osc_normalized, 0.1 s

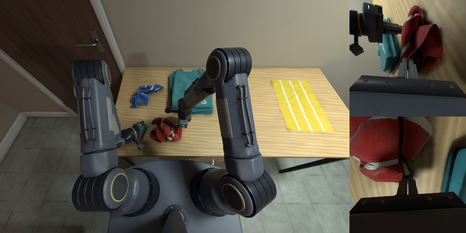R 419 -34 814, -3 10 -99, 100 -1 -3, 3. L 387 117 861, 52 -69 -49, -30 39 -87, 3. Base. Head 0 60. Camera 39 1 1591, 49 0 -87, 0 -100 0

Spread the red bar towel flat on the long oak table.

[-0.006, 0.002, -0.003, 0.000, 0.000, 0.000, 1.00, 0.001, -0.001, -0.006, 0.000, 0.004, 0.000, 1.00, 0.000, 0.000, 0.000, 0.000, 0.000]
